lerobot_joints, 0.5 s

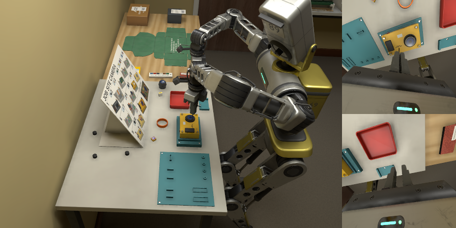R joints 103 69 -100 123 -85 89 -126, 360 -271 123, 0 0 -100, 0 -100 0, 16. L joints 122 17 -116 107 116 -68 48, 376 28 144, 1 0 -100, -51 -86 0, 2. Torso joints 377. Base. Camera 476 947 942, 0 -75 -67, -100 -3 4
{"right_j1.pos": 103.4, "right_j2.pos": 68.7, "right_j3.pos": -100.1, "right_j4.pos": 123.0, "right_j5.pos": -84.6, "right_j6.pos": 89.2, "right_j7.pos": -126.3, "right_grip.pos": 15, "left_j1.pos": 121.6, "left_j2.pos": 16.5, "left_j3.pos": -115.8, "left_j4.pos": 106.9, "left_j5.pos": 116.0, "left_j6.pos": -67.9, "left_j7.pos": 48.0, "left_grip.pos": 2, "t1.pos": 377.5, "forward.pos": 0.0, "left.pos": 0.0, "turn_left.pos": 0.0}

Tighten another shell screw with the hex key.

{"right_j1.pos": 103.5, "right_j2.pos": 68.7, "right_j3.pos": -100.0, "right_j4.pos": 123.0, "right_j5.pos": -84.4, "right_j6.pos": 89.3, "right_j7.pos": -126.3, "right_grip.pos": 15, "left_j1.pos": 131.7, "left_j2.pos": 16.5, "left_j3.pos": -126.2, "left_j4.pos": 113.0, "left_j5.pos": 123.5, "left_j6.pos": -59.1, "left_j7.pos": 107.0, "left_grip.pos": 0, "t1.pos": 376.2, "forward.pos": 0.1, "left.pos": 0.0, "turn_left.pos": 0.0}
